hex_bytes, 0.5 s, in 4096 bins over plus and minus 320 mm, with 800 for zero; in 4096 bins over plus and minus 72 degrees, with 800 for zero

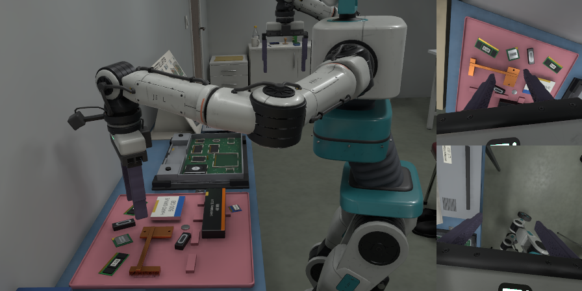R 232 284 1539, 0 100 0, 100 0 -4, 128. L -186 406 762, 1 100 6, -39 -5 92, 69. Base. Camera 503, -1 35 94, 100 4 0

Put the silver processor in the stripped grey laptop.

8008008008008008000008188867B784382F760765800800800
